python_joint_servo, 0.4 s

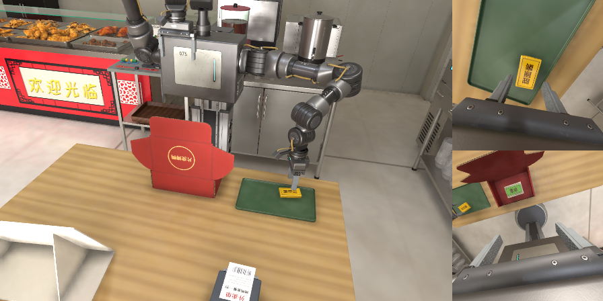R joints 157 6 -100 108 -57 62 -155, 316 -11 488, 0 0 -100, 0 -100 0, 110. L joints 104 71 -123 114 -69 -4 56, 397 478 69, 0 -1 -100, -97 -26 0, 60. Torso joints 734. Base. Camera 1421 447 836, -82 -19 -54, -25 97 4
right.servo_j([2.741, 0.107, -1.754, 1.884, -0.999, 1.074, -2.707])
right.gripper.move(0.110)
left.servo_j([1.811, 1.232, -2.155, 1.991, -1.205, -0.067, 0.982])
left.gripper.move(0.060)
torso.move(0.734)
base.move(0.000, 0.000, 0.000)

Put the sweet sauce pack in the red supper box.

right.servo_j([2.741, 0.106, -1.755, 1.883, -0.999, 1.074, -2.709])
left.servo_j([1.771, 1.214, -2.161, 1.973, -1.172, -0.088, 0.978])
